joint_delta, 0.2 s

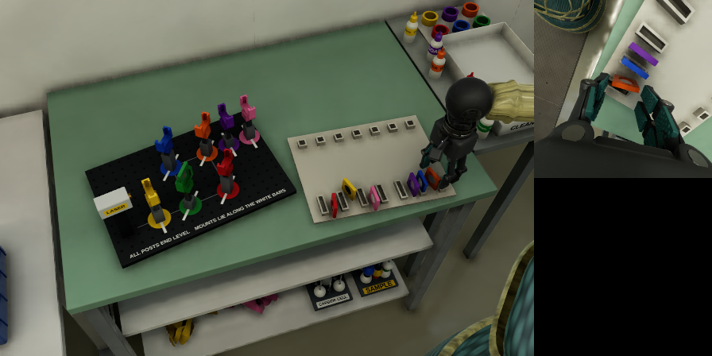R joints 119 74 68 131 99 90 -35, 534 -339 855, 1 -2 -100, 100 1 1, 54. Torso joints 461. Camera 82 354 1849, 51 -27 -81, -49 -87 -1

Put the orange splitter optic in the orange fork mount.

R497501497502496496501500
